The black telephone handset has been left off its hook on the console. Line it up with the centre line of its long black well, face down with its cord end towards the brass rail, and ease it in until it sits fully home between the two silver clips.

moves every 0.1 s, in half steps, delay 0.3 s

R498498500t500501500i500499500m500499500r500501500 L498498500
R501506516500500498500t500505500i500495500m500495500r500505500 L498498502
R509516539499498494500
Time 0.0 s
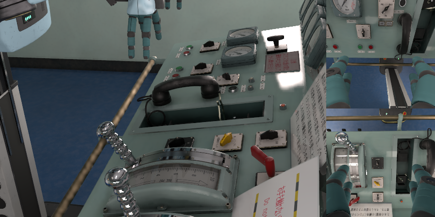C529 R485607522500600500521500598112t519434631i519566631m481566631r481434631e416564491 L506607621500600500479500402112t519566631i519434631m481434631r481566631e456563678

R516532570498498488500t500505500i500496500m500496500r500504500 L497500507
R525544599497496484500t500504500i500496500m500496500r500504500 L498500511
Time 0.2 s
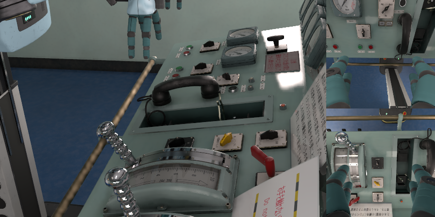C529 R485607522500600500521500598112t519436631i519564631m481564631r481436631e416564491 L506607621500600500479500402112t519566631i519434631m481434631r481566631e456563678

R530550619497496480500t500508502i500488503m500488503r500512503 L501500516
R532554631496494478500t500501500i500499500m500499500r500501500 L501498520
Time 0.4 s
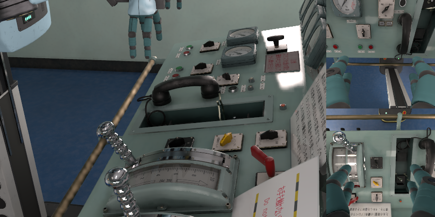C529 R486608525501600500521500598106t519439631i519561631m481561631r481439631e416565491 L506607621500600500479500402112t519566631i519434631m481434631r481566631e456563678

R533556634496494478500t500508501i500487502m500487502r500513502 L502498522
R533558634496494476500t500498499i500503499m500503499r500497499 L502498522
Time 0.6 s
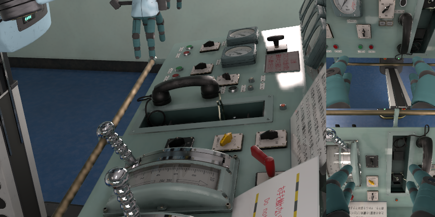C529 R489613535507600498519500598099t519442632i519558632m481558632r481442632e420565495 L507607622500600500479500402112t519566631i519434631m481434631r481566631e455563679

R535558634496494478500t500505501i500492501m500492501r500508501 L502500524
R534560632498494476500t500495499i500507498m500507498r500493498 L502500524
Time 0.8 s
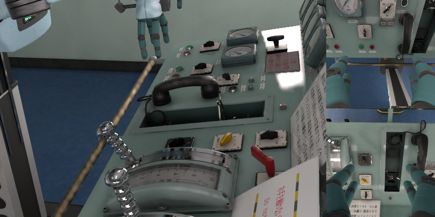C529 R491616542511599497518501598095t519444632i519555633m481555633r481445633e422566497 L507607624500600500479500402112t519566631i519434631m481434631r481566631e455564679

R534566630498494478500r500495498 L502500524
R533570626498496478500 L502498524
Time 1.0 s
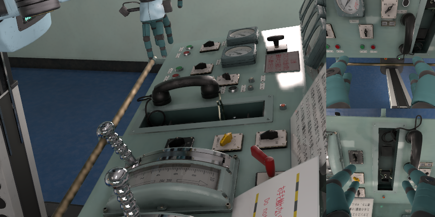C529 R495622555518598496517501599091t519446632i519553633m481553633r481447633e428567505 L507607626500600500479500402112t519566631i519434631m481434631r481566631e455564681

R534578618496496478500i500503499m500503499 L502498524
R534584608497496480500 L502498522
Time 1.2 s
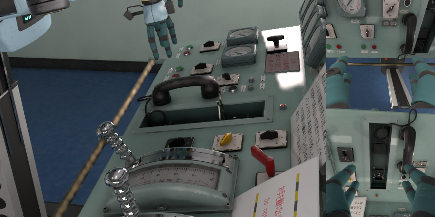C529 R498627565524597495515501599095t519444632i519555632m481555632r481445632e432569512 L508607628500600500479500402112t519566631i519434631m481434631r481566631e454564682

R531588588497496482500 L501498520
R525586567500496486500 L501498516
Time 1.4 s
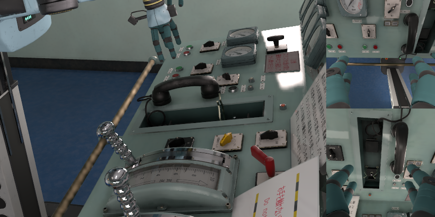C529 R500631573527596495515501599099t519442631i519557631m481557631r481443631e434570516 L508607629500600500479500402112t519566631i519434631m481434631r481566631e454564682

R519578541e511540553 L500498512
R514568522 L499498508
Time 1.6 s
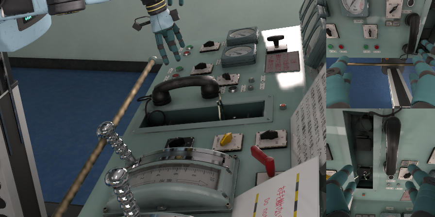C529 R503638581532595494514502599100t519442631i519558631m481558631r481442631e437573523 L508607631500600500479500402112t519566631i519434631m481434631r481566631e454564683

R510548509
R505528503
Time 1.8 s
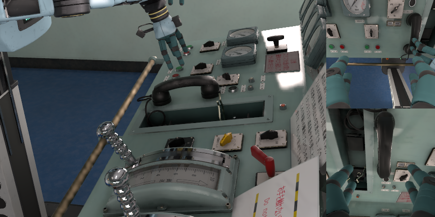C529 R505644587535593494513502599100t519442631i519558631m481558631r481442631e438577530 L509607633500600500479500402112t519566631i519434631m481434631r481566631e453565684

R500512500
R498502498500500498500
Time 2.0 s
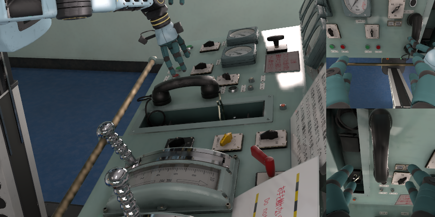C529 R507651589536593494512501599100t519442631i519558631m481558631r481442631e439581534 L509607634500600500479500402112t519566631i519434631m481434631r481566631e453565685

hold
hold
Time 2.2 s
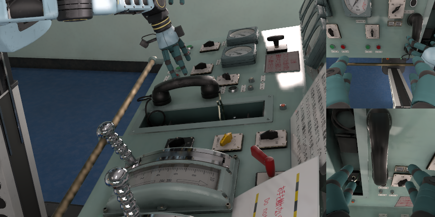C529 R507652589536593494512501599100t519442631i519558631m481558631r481442631e439582534 L509607634500600500479500402112t519566631i519434631m481434631r481566631e453565685

hold
hold
